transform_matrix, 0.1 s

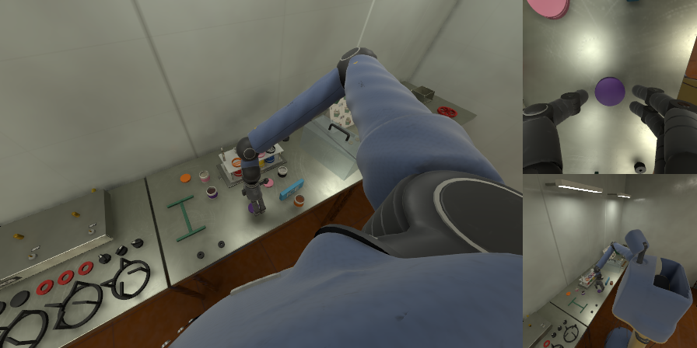R 539 -243 46, -1 0 -100, -100 2 1, 70, tips 0 -47 177, 15 45 178, -15 45 178. Base. Head -30 52. Camera 122 -45 887, 53 -31 -79, -50 -86 0
matrix: -0.023 -1.000 -0.010 0.539 -1.000 0.023 -0.001 -0.243 0.001 0.010 -1.000 0.046; gripper: 0.070; thumb: 0.000 -0.047 0.177; index: 0.015 0.045 0.178; middle: -0.015 0.045 0.178
base: 0.000 0.000 0.000
head: -0.529 0.908

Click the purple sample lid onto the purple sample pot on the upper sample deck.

matrix: -0.023 -1.000 -0.006 0.539 -1.000 0.023 -0.001 -0.242 0.001 0.006 -1.000 0.042
head: -0.527 0.907
